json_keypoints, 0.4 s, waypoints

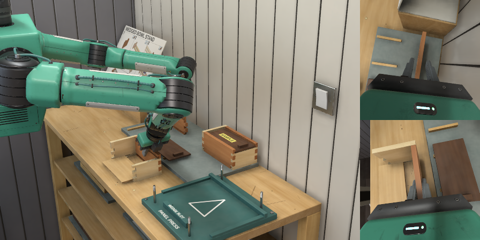R 499 91 51, -9 59 -80, 98 17 1, 12. L 698 341 125, -9 49 -87, 99 17 0, 32. Base. Camera 46 -1525 861, 31 87 -38, 94 -35 -2
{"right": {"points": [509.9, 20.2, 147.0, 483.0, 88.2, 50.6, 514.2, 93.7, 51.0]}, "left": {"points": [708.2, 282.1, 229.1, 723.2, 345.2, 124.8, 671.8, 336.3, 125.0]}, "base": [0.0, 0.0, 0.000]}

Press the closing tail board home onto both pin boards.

{"right": {"points": [509.9, 19.9, 147.3, 488.7, 89.3, 51.2, 508.4, 92.7, 51.4]}, "left": {"points": [707.9, 279.4, 163.1, 723.0, 342.5, 58.8, 671.6, 333.6, 59.1]}, "base": [0.1, -0.1, 0.000]}
